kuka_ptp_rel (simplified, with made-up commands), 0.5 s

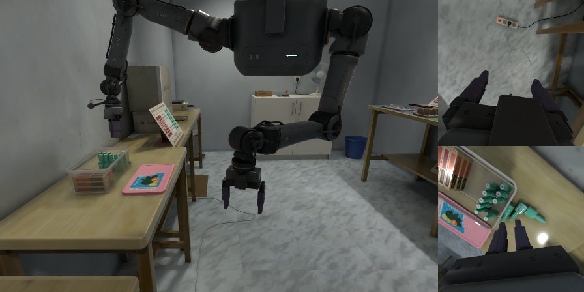R joints -36 122 -66 97 28 21 -42, 164 -680 137, 17 10 -98, -43 -89 -17, 20. L joints 7 -6 -37 86 -4 -96 42, 391 -38 14, 0 0 -100, 0 -100 0, 94. Torso joints 440. Base. Camera 1043 107 408, -91 -30 -29, -31 95 -1

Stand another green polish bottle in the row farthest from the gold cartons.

R: PTP_REL {A1 -1.89, A2 -20.24, A3 -11.62, A4 -24.66, A5 25.13, A6 4.40, A7 -36.17}
R: GRIP(19.1)
L: PTP_REL {A1 0.14, A2 -0.08, A3 0.05, A4 -0.15, A5 -0.01, A6 0.03, A7 -0.03}
